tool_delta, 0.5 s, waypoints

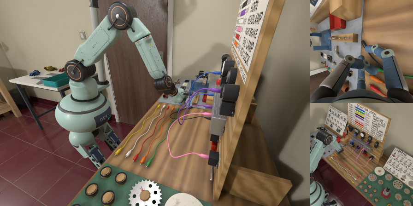R 188 432 779, 62 69 38, -59 72 -35, 29, tips 0 29 102, 17 9 147, -17 10 147. Base. Camera 1305, -2 48 88, 100 4 0

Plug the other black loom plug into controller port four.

R504501538500507507499t500500500i500499499m500500500 B500500500
